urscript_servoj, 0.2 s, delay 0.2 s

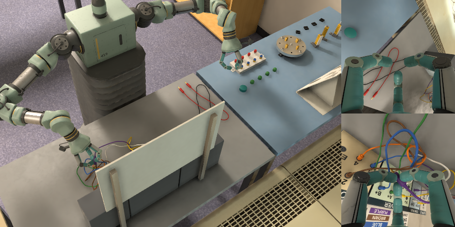R joints 56 72 -57 120 89 -73 -43, 510 -324 967, 52 25 -82, -36 93 5, 9, tips 0 -11 133, 12 5 133, -13 6 132. L joints 62 81 -42 113 110 -94 -131, 491 447 1089, 55 -8 -83, 82 -12 56, 26, tips 0 21 133, 18 -10 133, -18 -11 133. Torso joints 381. Base. Camera 1300 -538 2317, -49 37 -79, 57 82 3
servoj([0.9763, 1.2524, -0.9970, 2.0859, 1.5527, -1.2665, -0.7554]) # right
rq_move(238) # right
set_thumb([0.000, -0.011, 0.133]) # right
set_index([0.012, 0.005, 0.133]) # right
set_middle([-0.013, 0.006, 0.132]) # right
servoj([1.0796, 1.4142, -0.7327, 1.9696, 1.9138, -1.6348, -2.2784]) # left
rq_move(208) # left
set_thumb([0.000, 0.021, 0.133]) # left
set_index([0.018, -0.010, 0.133]) # left
set_middle([-0.018, -0.011, 0.133]) # left
set_torso([0.381])
set_base([0.000, 0.000, 0.0000])

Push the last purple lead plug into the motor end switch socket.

servoj([0.9426, 1.2882, -0.9858, 2.0254, 1.4761, -1.1932, -1.1438]) # right
rq_move(255) # right
set_index([-0.004, 0.003, 0.121]) # right
set_middle([0.002, 0.004, 0.121]) # right
set_thumb([0.000, 0.021, 0.132]) # left
